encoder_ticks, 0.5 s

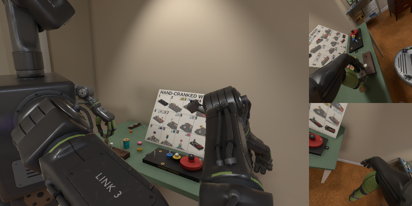R joints 41 76 -29 125 64 -80 41, 431 -331 969, -1 0 -100, 100 1 -1, 96, tips 15 -12 123, 21 106 124, 4 106 125, -13 107 122, -28 104 102. L joints 88 102 -100 140 91 -46 -17, 284 279 890, 0 0 -100, -64 77 0, 17, tips 15 -29 124, 24 -60 125, 6 -61 125, -10 -42 57, -22 -41 51. Torso joints 374. Base. Camera 18 -589 1264, 52 82 -24, 85 -53 -1
2519,2907,1722,3471,2781,1141,2520,96,15,-12,123,21,106,124,4,106,125,-13,107,122,-28,104,102,3049,3212,906,3642,3082,1524,1859,17,15,-29,124,24,-60,125,6,-61,125,-10,-42,57,-22,-41,51,374,0,0,2048

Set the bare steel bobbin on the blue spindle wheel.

2514,2909,1721,3472,2779,1146,2520,96,15,-12,123,21,106,124,4,106,125,-13,107,122,-28,104,102,3047,2870,907,3646,2657,1421,2597,2,16,-41,121,23,-54,123,6,-57,123,-11,-42,56,-21,-41,51,376,0,0,2048
